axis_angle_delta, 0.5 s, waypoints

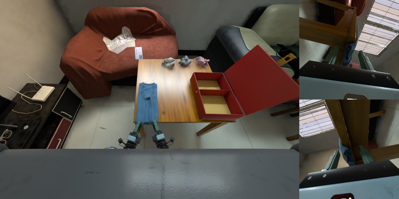R 434 -34 529, 96 29 -3, -4 0 -100, 60. L 423 73 533, 95 -32 -3, 3 1 100, 60. Base. Head 0 58. Camera 207 0 1217, 53 0 -85, 0 -100 0

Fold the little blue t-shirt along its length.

right position: -0.4 0.1 0.2; rotation: 0.33 0.67 -0.66 0.1; gripper: 4.4
left position: 0.2 -0.1 0.2; gripper: 4.4
base: 0.0 0.0 0.0
